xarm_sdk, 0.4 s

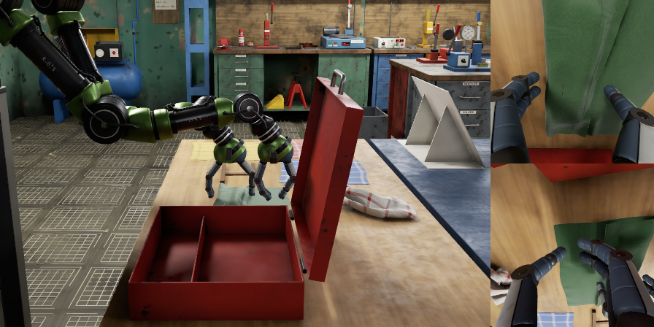R 721 -132 72, 0 0 -100, -100 0 0, 18, tips 0 -18 145, 12 17 147, -12 17 147. L 603 -4 34, 2 0 -100, 100 0 2, 97, tips 0 58 145, 12 -57 147, -12 -56 147. Base. Camera 671 -1552 545, -2 96 -27, 100 2 0
right.set_servo_cartesian([721.4, -132.5, 72.2, 180.0, 0.0, -90.1])
right.set_gripper_position(120)
right.move_thumb(0.0, -17.9, 145.2)
right.move_index(11.5, 16.9, 146.7)
right.move_middle(-11.5, 17.1, 146.9)
left.set_servo_cartesian([602.8, -3.5, 34.4, 178.7, 0.0, 89.8])
left.set_gripper_position(656)
left.move_thumb(0.0, 57.9, 145.3)
left.move_index(11.5, -56.6, 146.9)
left.move_middle(-11.5, -56.5, 146.5)
base.move(0.0, 0.0, 0.0)

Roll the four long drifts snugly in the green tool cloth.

right.set_servo_cartesian([721.4, -132.4, 72.2, 179.9, -0.1, -90.1])
right.set_gripper_position(123)
right.move_thumb(0.0, -18.1, 145.2)
right.move_index(11.5, 17.2, 146.8)
right.move_middle(-11.5, 17.4, 147.0)
left.set_servo_cartesian([602.6, -3.2, 32.1, 179.0, -0.1, 89.8])
left.set_gripper_position(659)
left.move_thumb(0.0, 58.0, 145.6)
left.move_index(11.5, -56.9, 146.9)
left.move_middle(-11.5, -56.9, 147.2)
base.move(0.0, 0.2, 0.0)
